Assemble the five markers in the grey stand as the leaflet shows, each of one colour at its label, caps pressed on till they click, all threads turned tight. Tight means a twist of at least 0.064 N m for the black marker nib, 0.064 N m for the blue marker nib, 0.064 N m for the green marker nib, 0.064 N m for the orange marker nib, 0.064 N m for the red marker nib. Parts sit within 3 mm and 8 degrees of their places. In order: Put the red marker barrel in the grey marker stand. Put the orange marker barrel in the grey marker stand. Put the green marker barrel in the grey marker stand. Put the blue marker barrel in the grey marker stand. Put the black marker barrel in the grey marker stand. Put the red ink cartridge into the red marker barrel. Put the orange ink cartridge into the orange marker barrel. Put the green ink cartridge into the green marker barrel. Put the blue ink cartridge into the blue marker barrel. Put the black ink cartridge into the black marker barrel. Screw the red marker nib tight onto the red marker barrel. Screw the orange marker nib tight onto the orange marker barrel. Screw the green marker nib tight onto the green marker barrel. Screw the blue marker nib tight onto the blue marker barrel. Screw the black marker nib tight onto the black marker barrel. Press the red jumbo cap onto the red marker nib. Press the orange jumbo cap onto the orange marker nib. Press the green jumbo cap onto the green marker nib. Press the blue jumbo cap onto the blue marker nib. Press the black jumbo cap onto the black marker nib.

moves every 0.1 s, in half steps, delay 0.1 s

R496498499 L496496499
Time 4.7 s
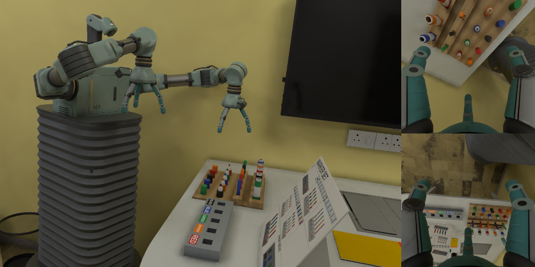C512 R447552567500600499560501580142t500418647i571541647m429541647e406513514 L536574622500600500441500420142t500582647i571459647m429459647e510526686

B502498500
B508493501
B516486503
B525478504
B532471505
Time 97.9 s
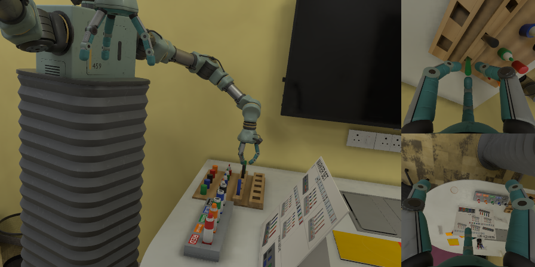C512 R448506448500600499554501584142t500418647i571541647m429541647e392469411 L559613632500600500441500419030t500523647i520488646m480489647e504512651

Lt500495500i496502500m505503500
L498496499
Lt500495500i496502500
Lt500495500i496502500m505503500
Lt500495500i496502500m505503500
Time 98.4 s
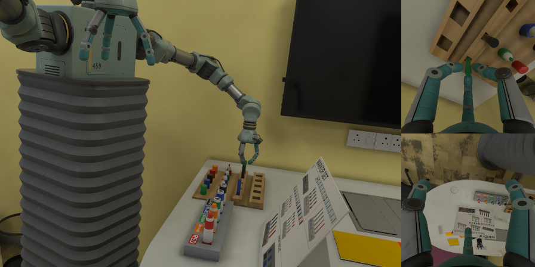C512 R448506448500600499554501584142t500418647i571541647m429541647e392469411 L559613632500600500441500419020t500518647i516491646m485491647e504512651

Lt500495500i496502500m505503500
Lt500495500i496503500m505503500
Lt500495500i496503500m505503500
Lt500498499i498501499m503502498
Lt500495497i493504496m508505495
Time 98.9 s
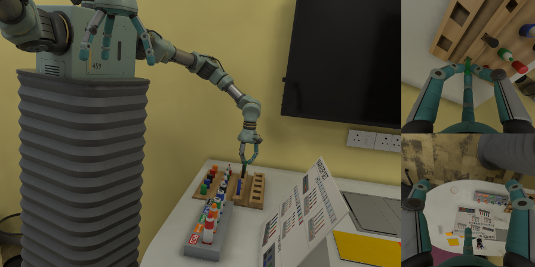C512 R448506448500600499554501584142t500418647i571541647m429541647e392469411 L559612632500600500441500419010t500513648i513492647m490494648e504512651

Lt500491494i488507492m513507491
Lt500489494i486508492m514508491
hold
hold
L496472499
L498448499
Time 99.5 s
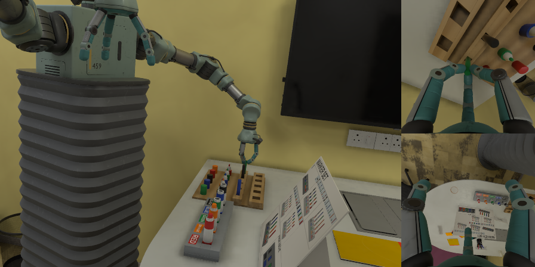C512 R448506448500600499554501584142t500418647i571541647m429541647e392469411 L559613632500600500441500419008t500512646i512493646m491495646e504512651

L499416498
L495400490
L487398467
L477410437
L470434410
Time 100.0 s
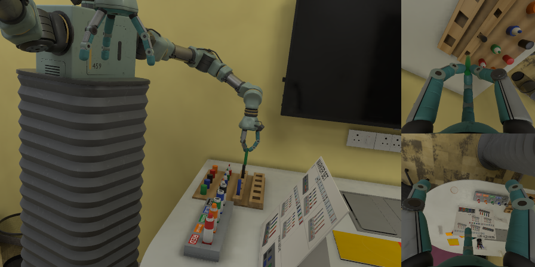C512 R448506448500600499554501584142t500418647i571541647m429541647e392469411 L558594629500600500441500419008t500512646i512493646m491495646e500503657

L467456392
L463478385
L462486381
L461490383
L461490383
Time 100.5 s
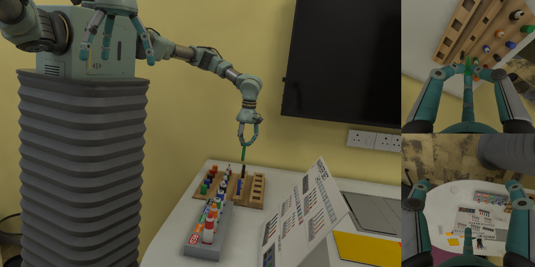C512 R448506448500600499554501584142t500418647i571541647m429541647e392469411 L550586604500600500441500419008t500512646i512493646m491495646e505505652

L461490383
L459490382
L461490383e547518430
L461490383
L463490383
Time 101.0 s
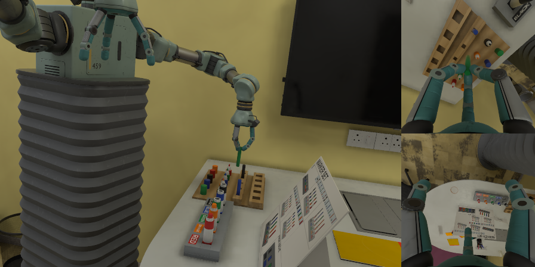C512 R448506448500600499554501584142t500418647i571541647m429541647e392469411 L541585577500600500441500419008t500512646i512493646m491495646e515509638

L461490383
L461492383
L461490383498500499500
L461490383
L461490383
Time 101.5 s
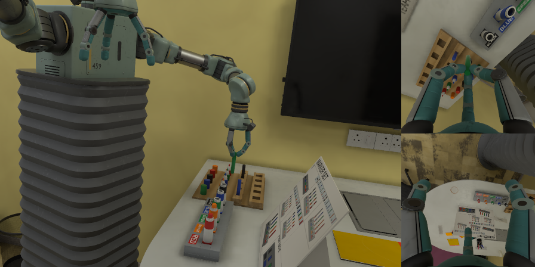C512 R448506448500600499554501584142t500418647i571541647m429541647e392469411 L533583549500600500441500419008t500512646i512493646m491495646e523514616

L461490384
L463490385
L463492385
L463494385
L465498392
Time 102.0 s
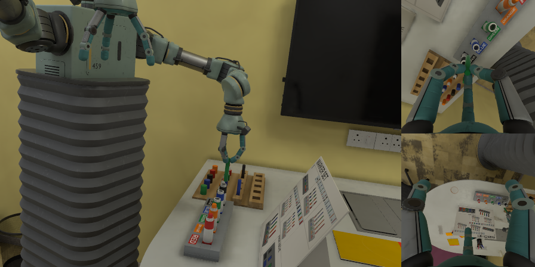C512 R448506448500600499554501584142t500418647i571541647m429541647e392469411 L525582522500600500441500419008t500512646i512493646m491495646e527516590

L468504403
L475516428
L482522453
L491518481
hold
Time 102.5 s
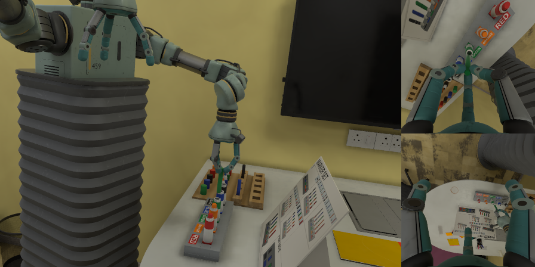C512 R448506448500600500554500584142t500418647i571541647m429541647e392469411 L519585504500600500441500419008t500512646i512493646m491495646e525519574

hold
hold
hold
hold
hold
hold
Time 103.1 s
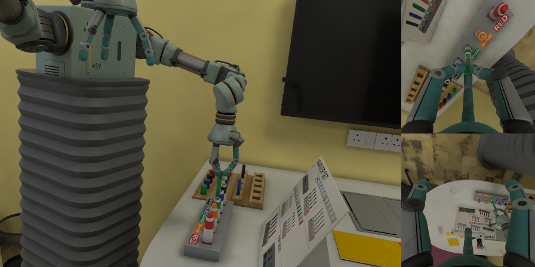C512 R448506448500600500554500584142t500418647i571541647m429541647e392469411 L519585503500600500441500419008t500512646i512493646m491495646e524519574

L501498504
hold
hold
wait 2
L497500503501500498500
L494504505501500496500
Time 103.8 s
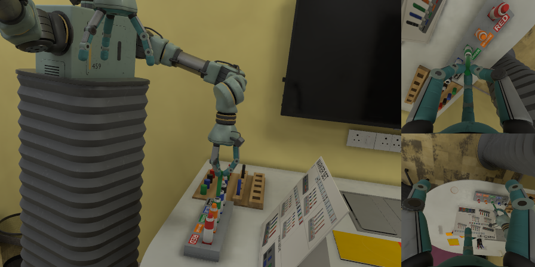C512 R448506448500600500554500584142t500418647i571541647m429541647e392469411 L519585504500600500441500419008t500512646i512493646m491495646e525519574

L494508505
L496512505
L497512503
L497512503
L498510501
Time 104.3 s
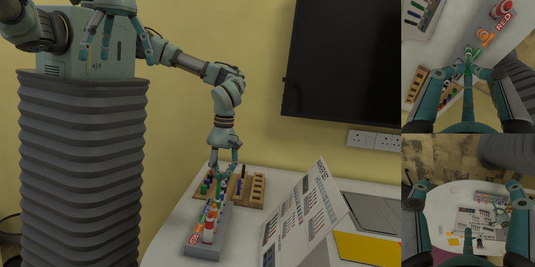C512 R448506448500600500554500584142t500418647i571541647m429541647e392469411 L518588504502600500441501419008t500512646i512493646m491495646e524521574

L499510502
L499510502
L499512504e494518498
L499512504
L499512504
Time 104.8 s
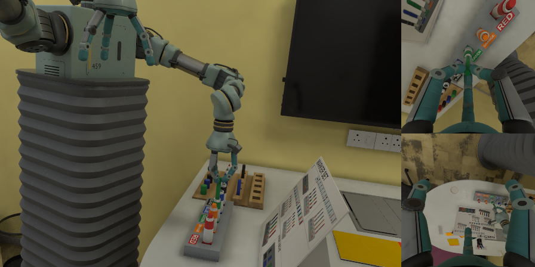C512 R448506448500600500554500584142t500418647i571541647m429541647e392469411 L518592504502600500441501419008t500512646i512493646m491495646e523524574

L499510502
L498510501
L498510501
L499510502
L499510502
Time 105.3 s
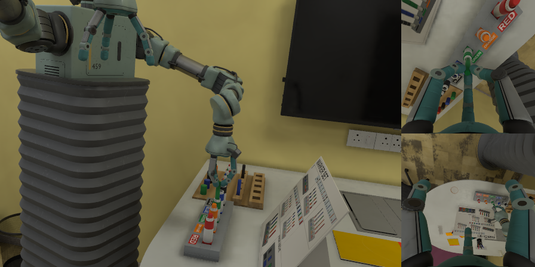C512 R448506448500600500554500584142t500418647i571541647m429541647e392469411 L518595504502600500441501419008t500512646i512493646m491495646e522525574

L499512502i486507491m512507492
L499512504
L499510504
L499510504
L499510502
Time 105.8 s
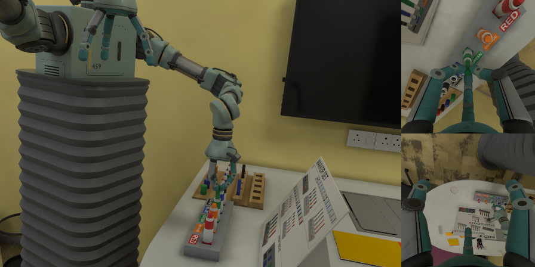C512 R448506448500600500554500584142t500418647i571541647m429541647e392469411 L518598504502600500441501419008t500512646i511493645m490495646e522527574

L499512502
L499512502
L499512504
L498510501i487507493m513506493
L498510501
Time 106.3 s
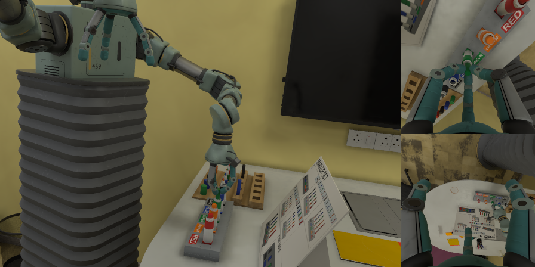C512 R448506448500600500554500584142t500418647i571541647m429541647e392469411 L518601504502600500441501419008t500512646i511493645m490495646e521529573

L499510502
L499510504
L499510504
L498510501
L499506502
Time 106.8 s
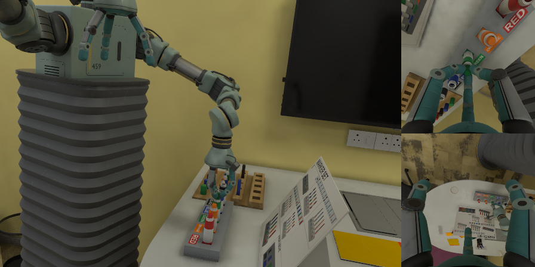C512 R448506448500600500554500584142t500418647i571541647m429541647e392469411 L518604504502600500441501419008t500512646i512493646m490494646e520531573

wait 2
Lt500492496i488507493m512506493
Lt500496498i495503497m505503497
Lt500501500i501500500m499500500
Lt500502500i501499500m498499500
Lt500503500i502499500m498499500
Lt500504500i503498500m497498500
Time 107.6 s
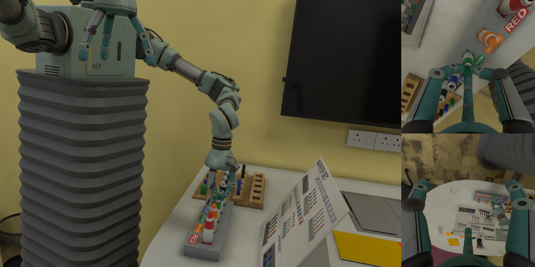C512 R448506448500600500554500584142t500418647i571541647m429541647e392469411 L518604504502600500441501419013t500514646i513492646m488493647e520531573

Lt500508500i507496500m492495500
Li506497500
Lt500506500
hold
hold
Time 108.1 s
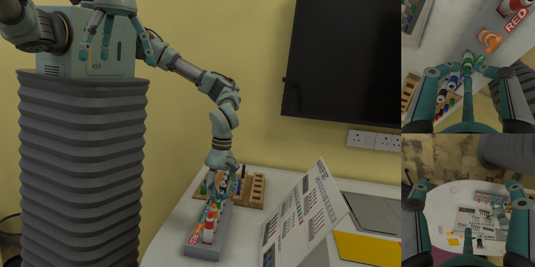C512 R448506448500600500554500584142t500418647i571541647m429541647e392469411 L518604504502600500441501419029t500523646i520488646m481489647e520531573

L498480501
L499456504
L506432521
L518422545
L532440578
L541468603
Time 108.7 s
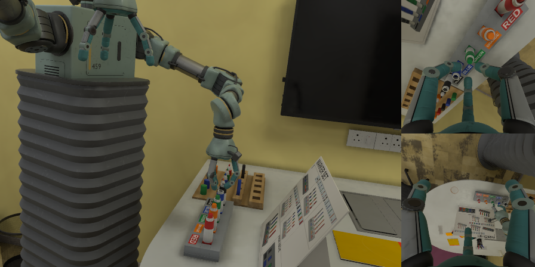C512 R448506448500600500554500584142t500418647i571541647m429541647e392469411 L520593509502600500441501419030t500523646i520488646m480489647e525522580

L546500620499500502500e503496611
L550516623
L550526623
L548526620
L546526620
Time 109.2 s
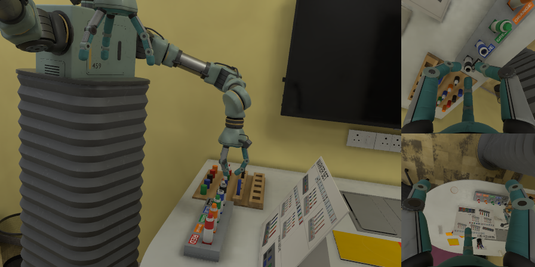C512 R448506448500600500554501584142t500418647i571541647m429541647e392469411 L532594535501600500441500419030t500523646i520488646m480489647e524521607

L546526620
L544530613499500502500
L541534603
L531536580
L522538554
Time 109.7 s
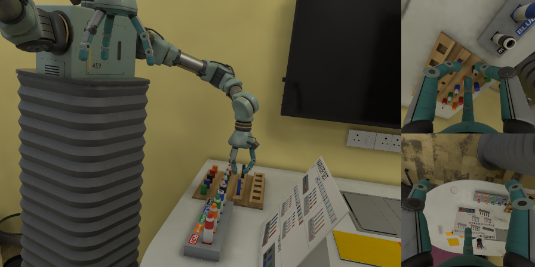C512 R448506448500600500554501584142t500418647i571541647m429541647e392469411 L542602561500600499441500419030t500523646i520488646m480489647e518520625

L511528528
hold
hold
hold
hold
